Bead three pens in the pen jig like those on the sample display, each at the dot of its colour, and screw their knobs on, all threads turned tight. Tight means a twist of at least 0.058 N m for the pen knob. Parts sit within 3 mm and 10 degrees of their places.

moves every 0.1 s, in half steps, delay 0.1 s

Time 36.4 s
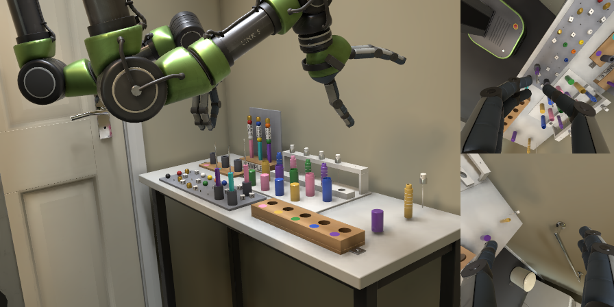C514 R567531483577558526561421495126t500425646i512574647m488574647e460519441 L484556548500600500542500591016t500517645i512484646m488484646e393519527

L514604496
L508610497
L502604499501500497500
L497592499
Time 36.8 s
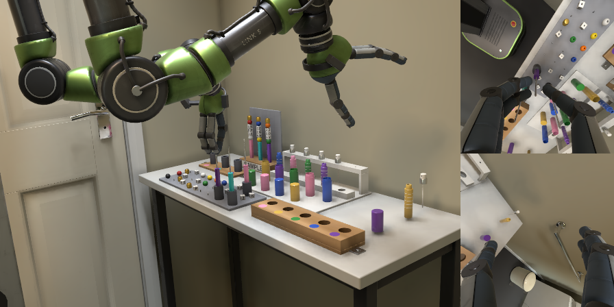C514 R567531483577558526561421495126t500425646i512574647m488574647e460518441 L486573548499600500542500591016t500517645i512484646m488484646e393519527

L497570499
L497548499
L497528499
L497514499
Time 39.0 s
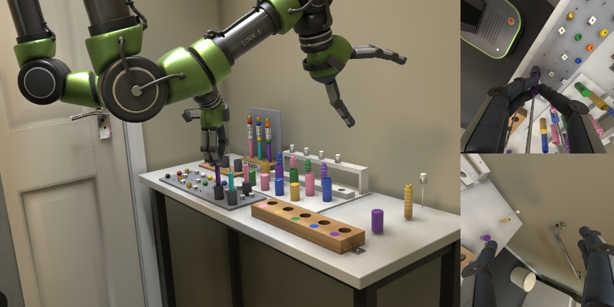C514 R567531483577558526561421495126t500425646i512574647m488574647e460518441 L487575548501600500542500591000t500509645i512491647m488491646e393519527

L524476628t500493497i500506498m500506498
L528490644
L527498647
L527498647t500492497i500507497m500507498
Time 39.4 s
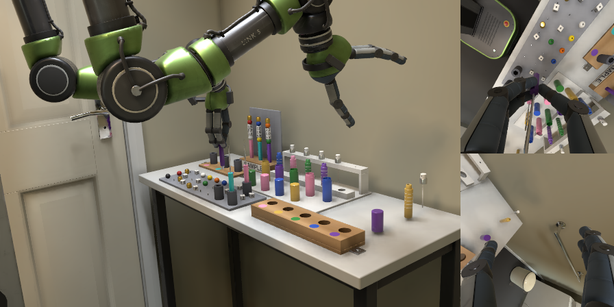C514 R567531483577558526561421495126t500425646i512574647m488574647e460518441 L491569568500600499542500591000t500509645i512492647m488492646e401518532

L527498647
L529498646
L527502643
L526506634
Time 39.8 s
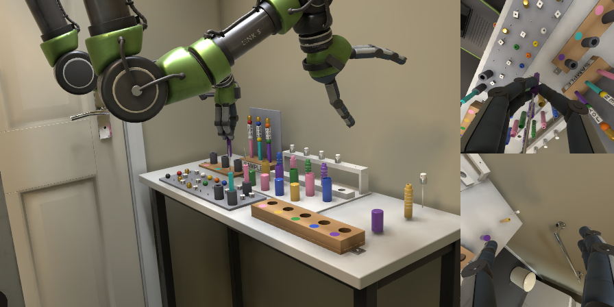C514 R567531483577558526561421495126t500425646i512574647m488574647e460519441 L495569589500600499542501591000t500509645i512492647m488492647e409515538

L520514607
L512518573
L506516542
L502510521
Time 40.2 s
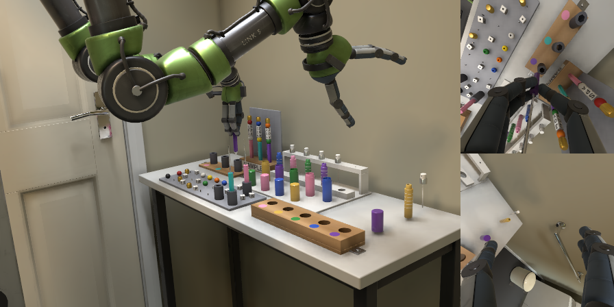C514 R567531483577558526561421495126t500425646i512574647m488574647e460519441 L499571609500600499542500591000t500509645i512492647m488492647e418510548

hold
hold
hold
hold
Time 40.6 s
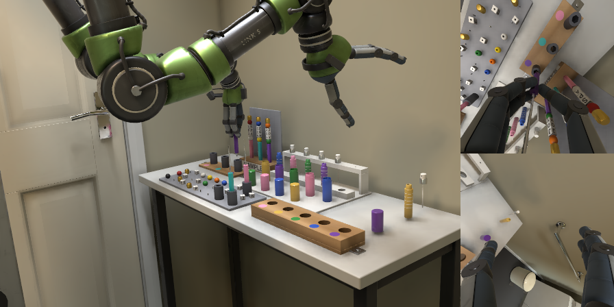C514 R567531483577558526561421495126t500425646i512574647m488574647e460519441 L500572611500600500542500591000t500509645i512492647m488492647e419509549

L500506500497500499500
L499514503493500500500
L499524503490500499500
L498532501489500498500
L498538501492500498500
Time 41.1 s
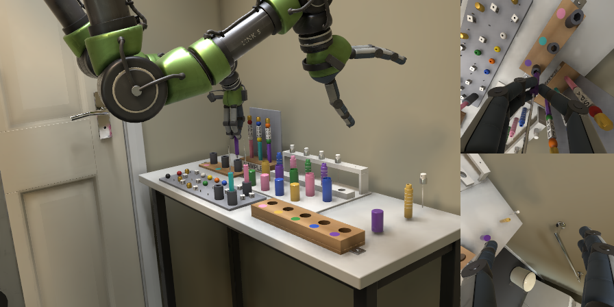C514 R567531483577558526561421495126t500425646i512574647m488574647e460519441 L500575611500600496542503591000t500509645i512492647m488492647e420508551

L497540499
L497536499
L497532499
L497522499
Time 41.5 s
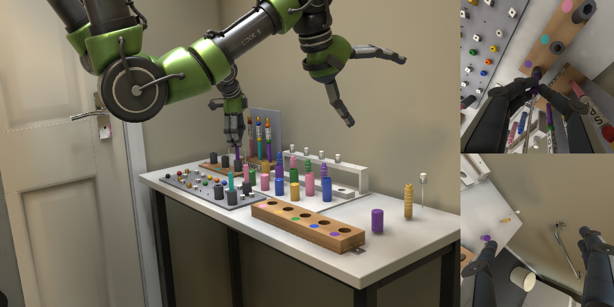C514 R567531483577558526561421495126t500425646i512574647m488574647e460519441 L500582612501600493542506590000t500509645i512492647m488492647e421508552

L497514499
hold
hold
hold
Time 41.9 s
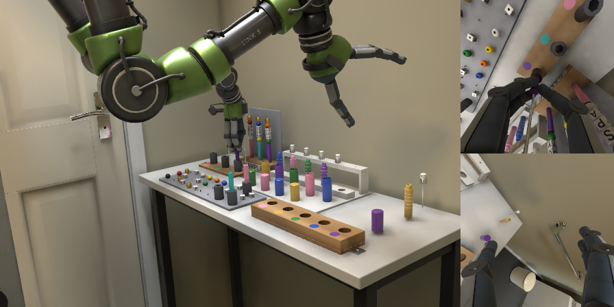C514 R567531483577558526561421495126t500425646i512574647m488574647e460519441 L500584612501600493542506590000t500509645i512492647m488492647e422507552

Li500506497m500506497
Lt500496498i500503498m500503498
Lt500503499i500496499m500496499
Lt500508500i500492500m500492500
Lt500509500i500492500m500492500
Lt500507501i500493501m500493501
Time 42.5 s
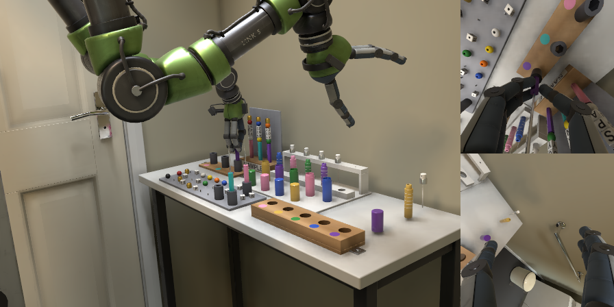C514 R567531483577558526561421495126t500425646i512574647m488574647e460519441 L500584612501600493542506590009t500513645i512487646m488487646e422507552

Li500497500m500497500
hold
L499494498
L499480498
L499458498
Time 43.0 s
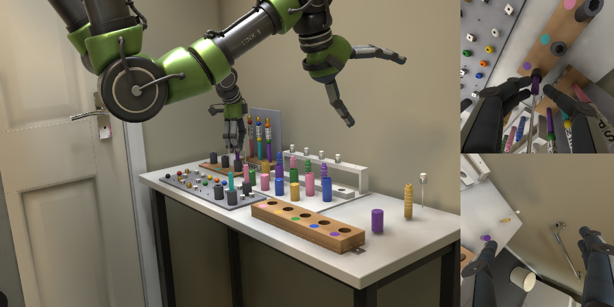C514 R567531483577558526561421495126t500425646i512574647m488574647e460519441 L500584612501600493542506590018t500518645i512483646m488483646e422507552

L497426499
L497402499
L498386494m500501500
L500390478
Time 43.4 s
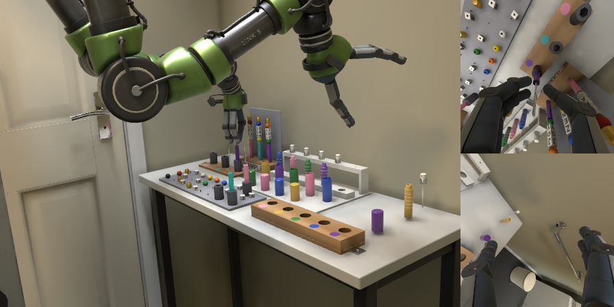C514 R567531483577558526561421495126t500425646i512574647m488574647e460519441 L500575612501600494542505591018t500518646i512483646m488483646e420508551

L503420443501500502500
L505456406
L508482377504500502500
L510494366
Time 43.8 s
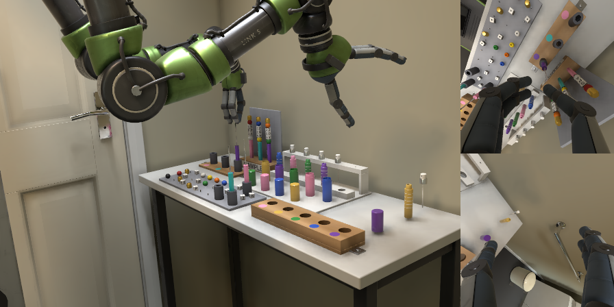C514 R567531483577558526561421495126t500425646i512574647m488574647e460519441 L501560602501600494542505591018t500518646i512483646m488484646e417511545

L511498364506500501500
L509500365
L509500365504498499500
L509498367503498501500
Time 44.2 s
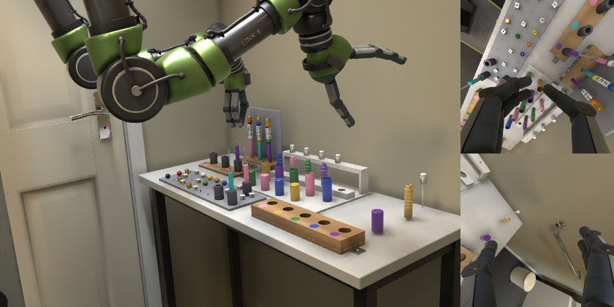C514 R567531483577558526561421495126t500425646i512574647m488574647e460519441 L503560580500600497542502591018t500518646i512483646m488484646e413514536

L509498372503498501500
L509498379503500501500
L506500403
L503500428
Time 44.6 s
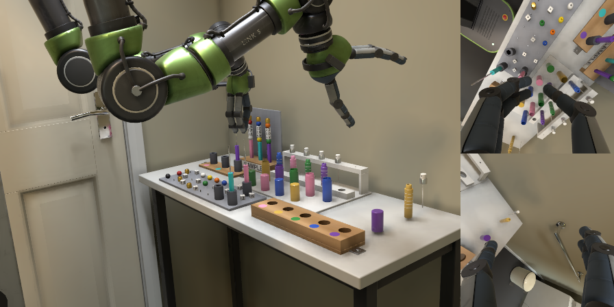C514 R567531483577558526561421495126t500425646i512574647m488574647e460519441 L504560559500600500541500591018t500518646i512483646m488484646e412515530

L501500458500500500500
L499500477
hold
L498498497
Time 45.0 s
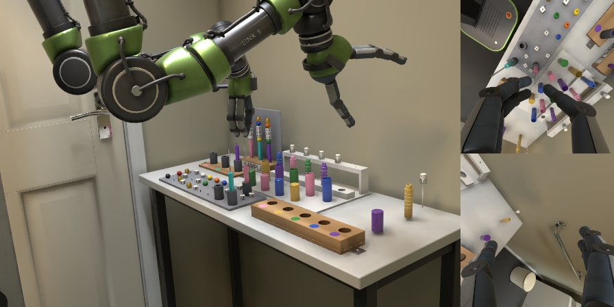C514 R567531483577558526561421495126t500425646i512574647m488574647e460519441 L505560552500600500541500591018t500518646i512483646m488484646e412515529

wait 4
L498498501
hold
hold
L497518499
L497540499
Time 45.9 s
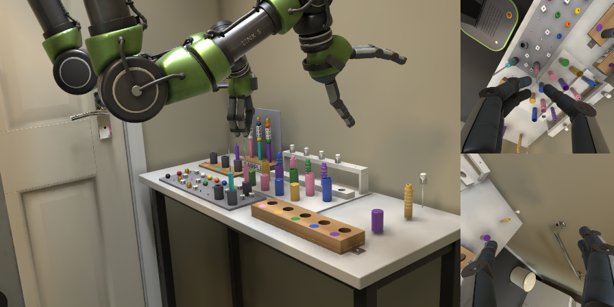C514 R567531483577558526561421495126t500425646i512574647m488574647e460519441 L505560552500600500541500591018t500518646i512483646m488484646e412515529

L496570501500502500500
L497590502
L497596502
L498590501
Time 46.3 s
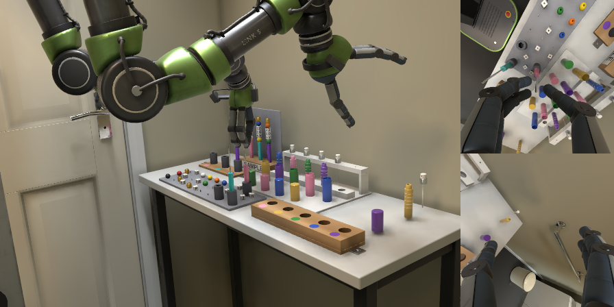C514 R567531483577558526561421495126t500425646i512574647m488574647e460519441 L505569552500600500542500591018t500518646i512483646m488484646e412515529

L497570499
L497548499
L497528499
L497514499
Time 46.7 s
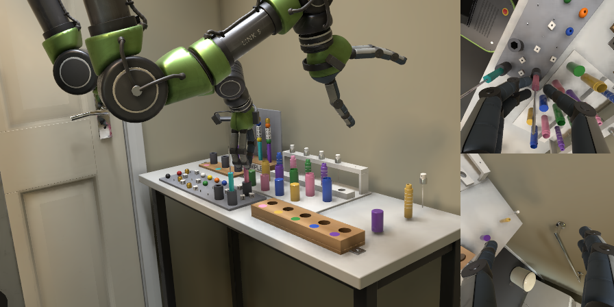C514 R567531483577558526561421495126t500425646i512574647m488574647e460519441 L505583552500600500542500591018t500518646i512483646m488484646e412515529

hold
hold
hold
L498500501t500496500i500503500m500503500
Lt500495500i500504500m500504500
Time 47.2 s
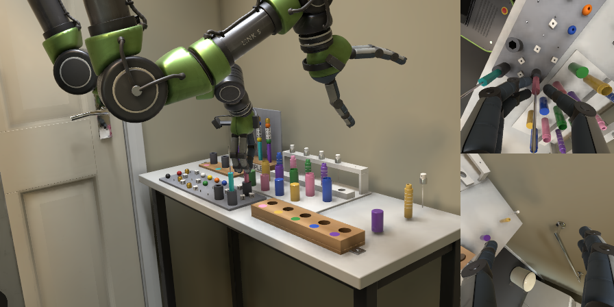C514 R567531483577558526561421495126t500425646i512574647m488574647e460519441 L505584552500600500542500591017t500518646i512483646m488484646e412515529

Lt500495500m500504500
Lt500495500i500504500m500504500
L497498499t500495500i500504500m500504500
Lt500495500i500504500m500504500
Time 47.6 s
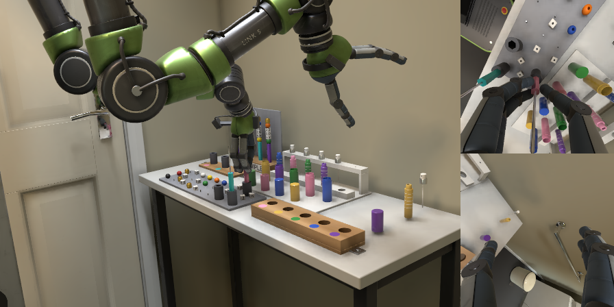C514 R567531483577558526561421495126t500425646i512574647m488574647e460519441 L505584552500600500542500591007t500512646i512487646m488488646e412515529

Lt500495500i500504500m500505500
Lt500500499i500499500m500505500
Lt500500499i500499500m500505500
Lt500495498i500502499m500502499
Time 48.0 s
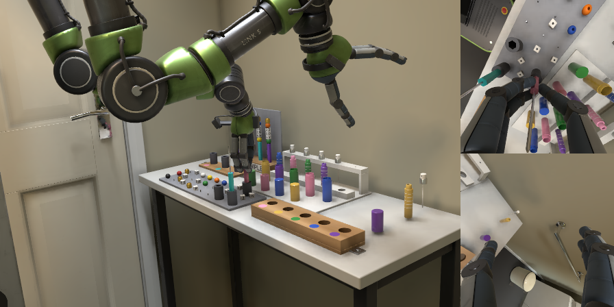C514 R567531483577558526561421495126t500425646i512574647m488574647e460519441 L505584552500600500542500591003t500511646i512489647m488492647e412515529

Lt500491497i500505498m500504497
Lt500494498i500504499m500502498
Lt500495498i500504499m500504498
Lt500494498i500505499m500505498
L497496499i500505498
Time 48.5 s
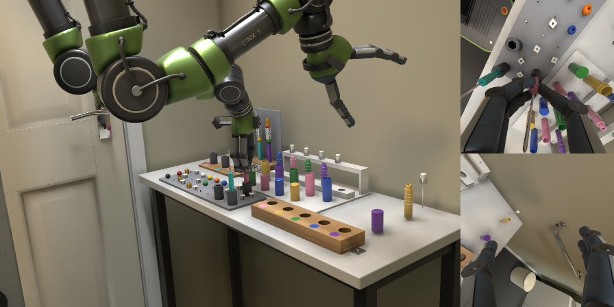C514 R567531483577558526561421495126t500425646i512574647m488574647e460519441 L505584552500600500542500591001t500508645i512489647m488491647e412515529

L497484499
L497464499t500493497i500505498
L497432499
L496406505
L491402530i500506498m500506498
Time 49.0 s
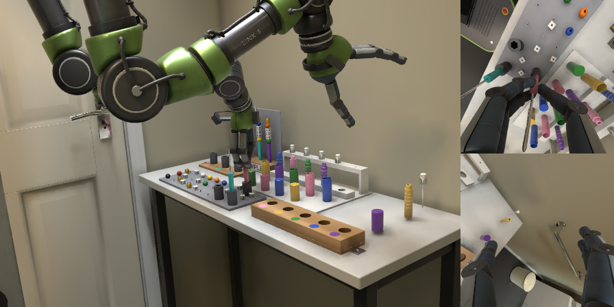C514 R567531483577558526561421495126t500425646i512574647m488574647e460519441 L505578552500600500542500591000t500508645i512490646m488492647e411515529

L480414561t500493497
L470444596t500492496i500507497m500507497
L462470621
L457488636
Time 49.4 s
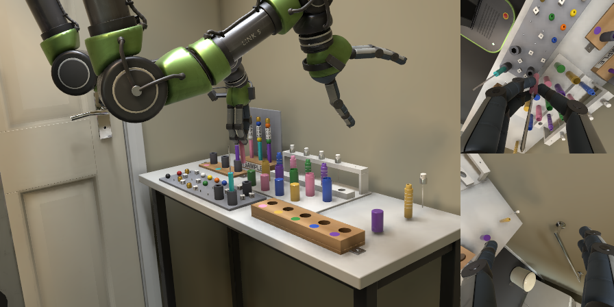C514 R567531483577558526561421495126t500425646i512574647m488574647e460519441 L502565562500600500542500591000t500507645i512490646m488492647e409516532

L456496641t500492497
L456498641
L455498639
L457498638
